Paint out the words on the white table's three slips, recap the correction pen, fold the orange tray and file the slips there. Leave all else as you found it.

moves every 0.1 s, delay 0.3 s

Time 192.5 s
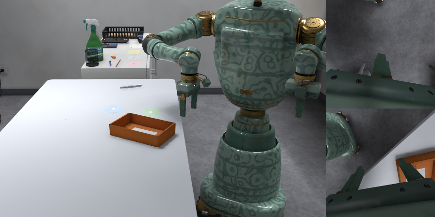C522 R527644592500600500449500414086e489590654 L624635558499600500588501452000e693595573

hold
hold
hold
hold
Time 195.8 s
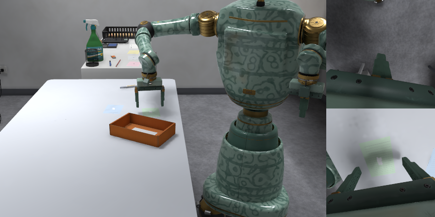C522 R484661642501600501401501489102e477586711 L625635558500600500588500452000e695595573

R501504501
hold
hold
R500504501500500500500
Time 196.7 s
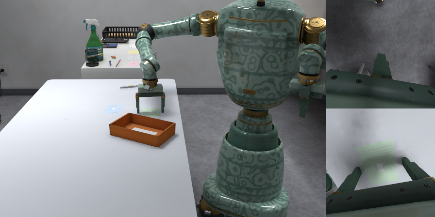C522 R484665642500600499401500489083e477587711 L625635558499600500588500452000e695595573

hold
R500504501501500500493
hold
hold
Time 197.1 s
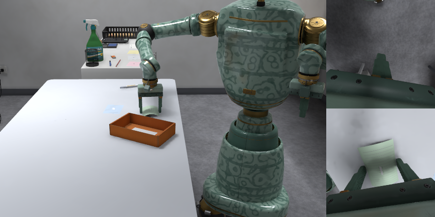C522 R484665642500600499401500489075e477587711 L625635558499600500588500452000e695595573

hold
R500502500
R500490500
R500473500
R501457500
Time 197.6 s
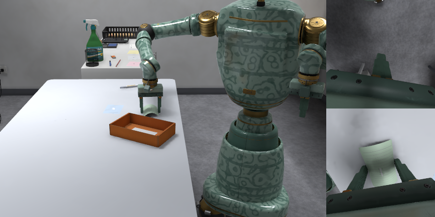C522 R484665642500600500401500489068e477587710 L625635558499600500588500452000e695595573

R501453501
R500470501500500499500
R499490500
R500499500
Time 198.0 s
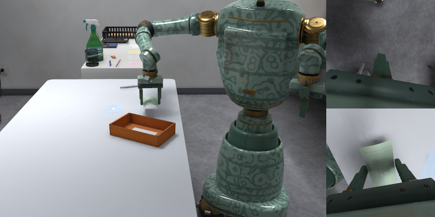C522 R484650642499600500401499489068e477582713 L625635558499600500588500452000e695595573

hold
R500499498500499500500
R499499484500492500500
R497499469500485500500
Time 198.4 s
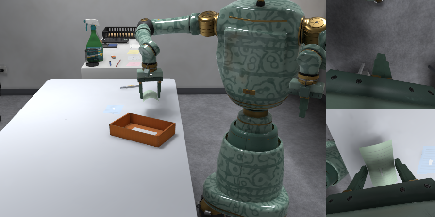C522 R484647642500600500401500489068e477581714 L625635558500600500588500452000e695595573

R496499461500482500500
R496499461500482500500
R496499462499482501500e501505463
R496499461499482501500
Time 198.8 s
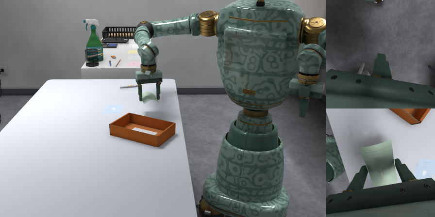C522 R483647631501600500404501471068e476584702 L625635558500600500588500452000e695595573

R496499461500482500500
R496499461500482500500
R496499462499482501500
R496499461499481501500
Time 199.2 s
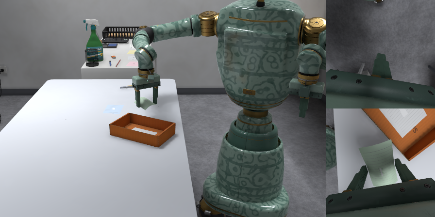C522 R481647616500600500414500449068e477586690 L625635558500600500588500452000e695595573

R496499462499481500500
R495499461499482500500
R495499461499482501500
R496499463499483501500
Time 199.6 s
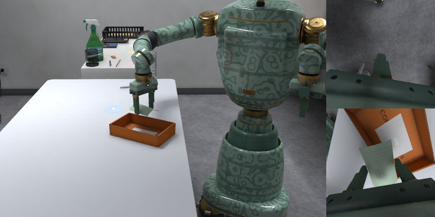C522 R479646597501600501435501424068e482589669 L625635558500600500588500452000e695595573

R498499478499490501500
R499499493
hold
R499499501499500500500
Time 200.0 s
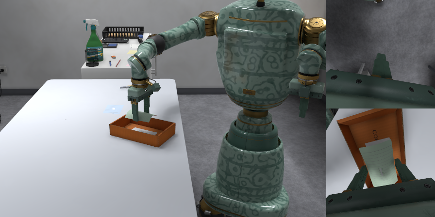C522 R477646582501600501453501412068e491589653 L625635558500600500588500452000e695595573

R500500500
hold
hold
R500518504500503500500
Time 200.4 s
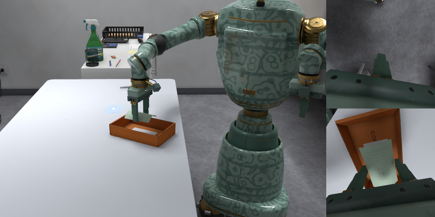C522 R477646582500600500454500411068e491589654 L625635558499600500588500452000e695595573

R501536507500505500500
R500541506500504500500
R500535502500501500509
R501520501
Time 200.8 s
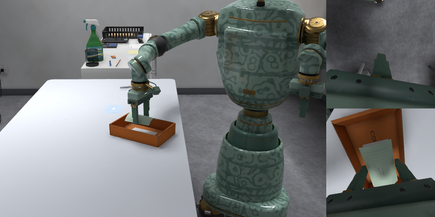C522 R477652583500600500451500413068e491591654 L625635558499600500588500452000e695595573

hold
R500500501
R500500500500500501509
hold
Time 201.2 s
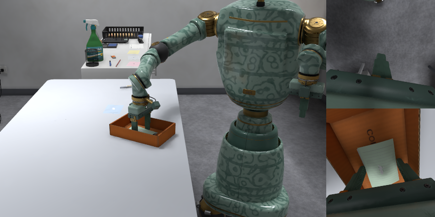C522 R477664584501600500449500414077e493598654 L625635558499600500588500452000e695595573

hold
hold
R500476500
R499455502500501499500
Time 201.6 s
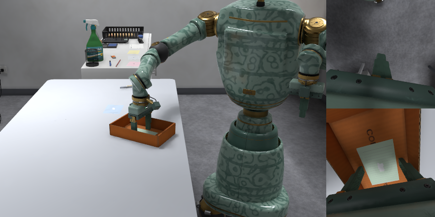C522 R477664584500600500449500414086e494598654 L625635558500600500588500452000e695595573

R496454509500504499500e484477513
R491467518500508500503e483481519
R483482530500513500500
R478495540500517500505
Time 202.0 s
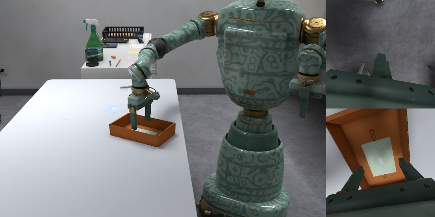C522 R477652584500600500448500414086e491594655 L625635558499600500588500452000e695595573

R476502544501519499500
R476502544501519499500
R476501544500518500500
R476501544500518500504
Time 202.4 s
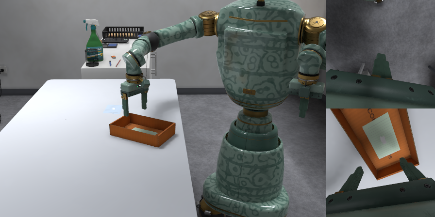C522 R469646599500600500431499427091e483589668 L625635558499600500588500452000e695595573

R476501544500519500500
R476502544501519500500
R476502544501519500500
R476501544500519500504
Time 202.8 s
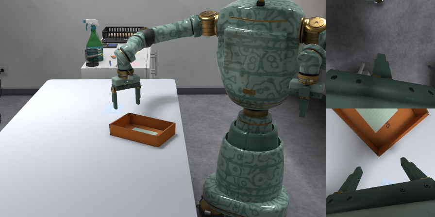C522 R457647620500600499412499453095e477587690 L625635558499600500588500452000e695595573

R477501544500519500500
R476501543500519500500
R476502543500519500500
R478501540500517500500
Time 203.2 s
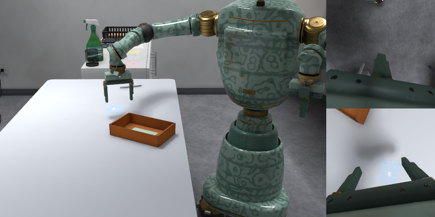C522 R447648640500600500402500481099e476584706 L625635558499600500588500452000e695595573

R487500525500510500500
R496500509500504500503
hold
hold
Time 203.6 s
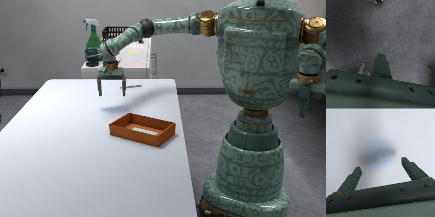C522 R439649655500600500400500503099e477581714 L625635558499600500588500452000e695595573

hold
R500499500
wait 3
R502516496500501500500
R504532492500502500500
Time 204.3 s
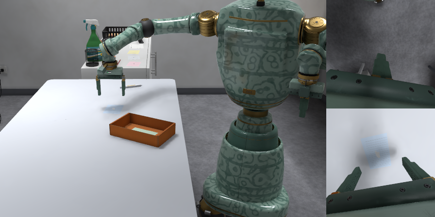C522 R438649655500600500400500505102e478581716 L625635558500600500588500452000e695595573

R504535492500502500500
R503528495500502500500
R502521499
R501514500
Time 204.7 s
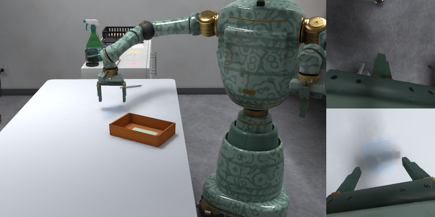C522 R439660653500600500400500507102e477585712 L625635558500600500588500452000e695595573

hold
R500504500
hold
hold
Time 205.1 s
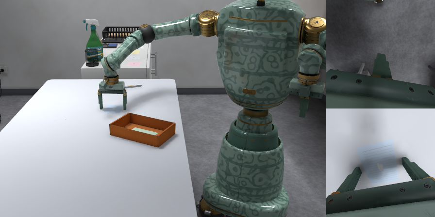C522 R440665652500600500400500508101e478587710 L625635558499600500588500452000e695595573

hold
R500504500500500500482
hold
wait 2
R500505500500500500492
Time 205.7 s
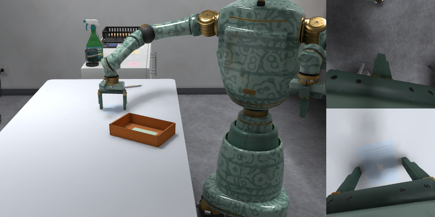C522 R440665652500600500400500508087e478587710 L625635558499600500588500452000e695595573

hold
R499505501500500500491
hold
hold
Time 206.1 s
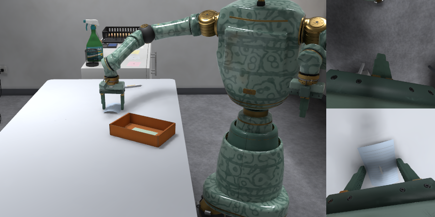C522 R440665652500600500400500508076e478587710 L625635558499600500588500452000e695595573

hold
R500502500
R501490500
R501473501
R500457501
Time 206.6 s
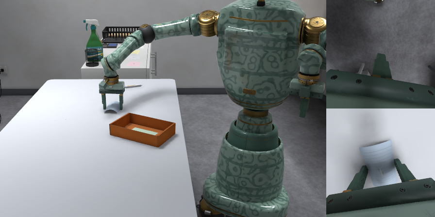C522 R440665652500600500400500508067e478587710 L625635558499600500588500452000e695595573

R500453500
R500470500
R500490501
hold
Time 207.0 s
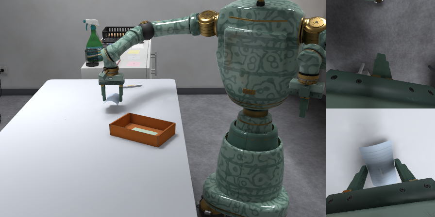C522 R440650652499600499400499508067e477582714 L625635558499600500588500452000e695595573

R501500500
R502499497500499499500
R510499483500492499500e498500489
R518500468500484500500
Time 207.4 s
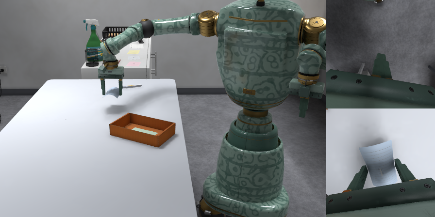C522 R440647652500600500400500508067e477581714 L625635558500600500588500452000e695595573

R522499461500481501500
R523499460500481500500
R522499461500481500500
R522499460500481500500
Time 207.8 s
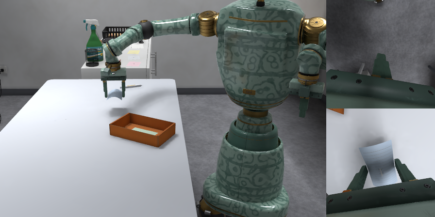C522 R445647643500600500400500492067e477582709 L625635558500600500588500452000e695595573

R522499460500481500500
R523499460500481500500
R523499460500481500500
R523499461499481500500
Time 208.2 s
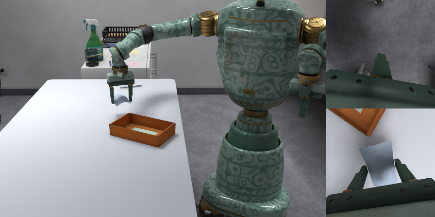C522 R456647623500600500408500461067e476586692 L625635558500600500588500452000e695595573

R523499461499481500500
R522499461500481500500
R522499460500481500500
R522499460499481500500
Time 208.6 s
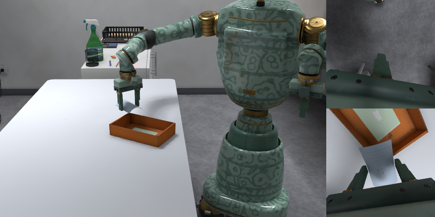C522 R465647605500600500423500436067e480589677 L625635558500600500588500452000e695595573

R523499460499481500500
R521499464499483501500
R513499478499489501500
hold
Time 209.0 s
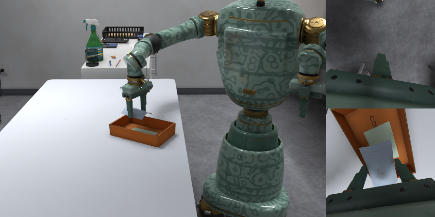C522 R475646587501600500445501416067e488590659 L625635558500600500588500452000e695595573

hold
hold
hold
R501518503500503500500
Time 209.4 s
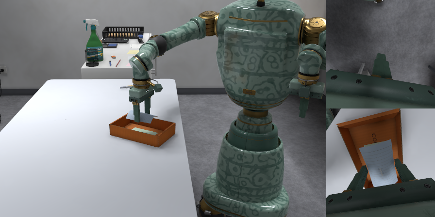C522 R478646582500600500454500411067e491590653 L625635558500600500588500452000e695595573

R501535506500505500500e502513503
R500540505500504500500
R500535503500502500510
R501522501
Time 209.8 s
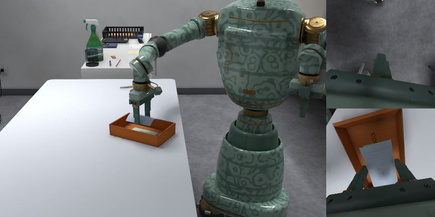C522 R479654583500600500451500413067e492593654 L625635558500600500588500452000e695595573

hold
hold
R500499501
hold
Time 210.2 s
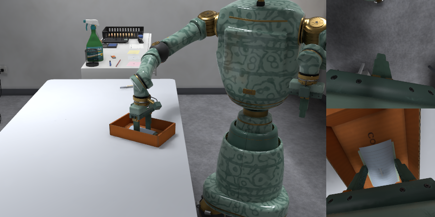C522 R478664583500600500449500414067e494597653 L625635558500600500588500452000e695595573

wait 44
R500499500500500500509
hold
hold
hold
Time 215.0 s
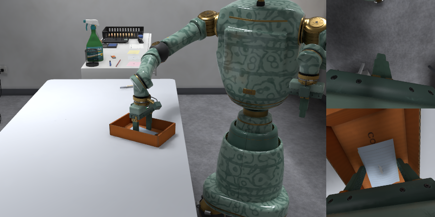C522 R478664583500600500449500414077e494597653 L625635558500600500588500452000e695595573

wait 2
R500480501 L500499500500500500528
R500460501 L500499500500500500540
R496454503 L500499501500500500540
R489461506500500500506 L501500501500500500540
